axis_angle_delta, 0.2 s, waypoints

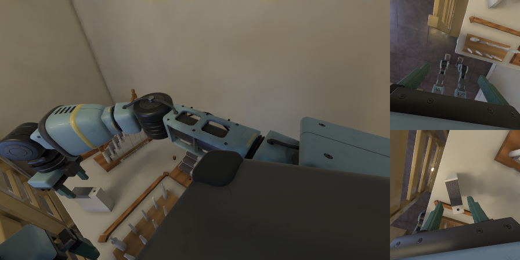R 608 -48 185, 1 -1 -100, 56 -83 1, 55. L 320 47 302, 0 0 -100, 2 -100 0, 110. Base. Head -57 38. Camera 146 -72 607, 43 -66 -62, -84 -55 0

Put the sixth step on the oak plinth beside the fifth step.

right position: 0.1 -0.1 -2.1; rotation: 0.58 0.46 -0.67 0.7
left position: 0.0 0.0 0.0
base: 0.0 0.0 0.0
